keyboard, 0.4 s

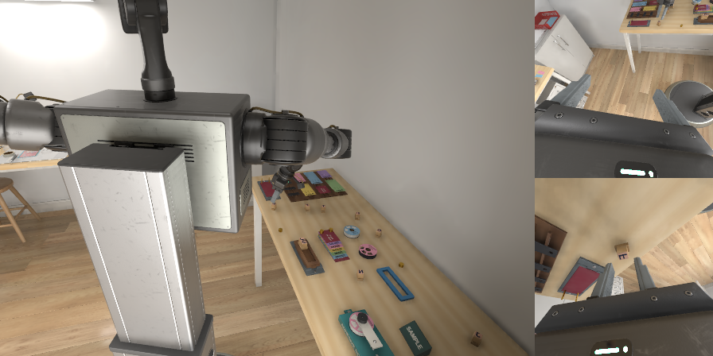R 40 699 1156, -32 94 13, -37 0 -93, 36. L -682 343 956, 60 61 53, 36 39 -85, 110. Base. Camera 1561, 0 46 89, 100 -1 0

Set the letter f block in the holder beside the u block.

R> f22 w1
